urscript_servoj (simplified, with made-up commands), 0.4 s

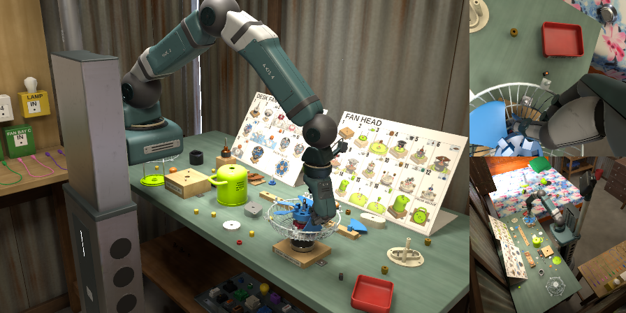R joints 72 48 90 42 36, 252 -490 123, 19 57 -80, -25 -76 -60, 0, tips 44 33 123, 20 42 116, 5 40 64. Torso joints 713. Base. Camera -470 -1103 615, 58 74 -33, 79 -62 0
servoj([1.2576, 0.8391, 1.5641, 0.7373, 0.6298])
rq_move(255)
set_thumb([0.044, 0.033, 0.123])
set_index([0.020, 0.042, 0.116])
set_middle([0.005, 0.040, 0.064])
set_torso([0.713])
set_base([0.000, 0.000, 0.0000])

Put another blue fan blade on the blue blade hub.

servoj([1.2583, 0.8314, 1.5586, 0.7508, 0.6290])
set_thumb([0.040, 0.037, 0.123])
set_index([0.020, 0.041, 0.116])
set_middle([0.006, 0.040, 0.064])
set_base([0.000, 0.000, -0.0001])
